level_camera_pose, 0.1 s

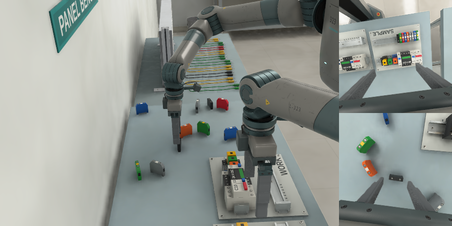R -18 771 1259, 0 100 0, -6 0 -100, 76. L 163 587 693, 0 100 0, 0 0 -100, 128. Base. Camera 834, -3 47 88, 100 6 0
R495693565500600500494500400076 L541647423500600500500500400128 B500500500

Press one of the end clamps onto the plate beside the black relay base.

R495696565500600500493500400076
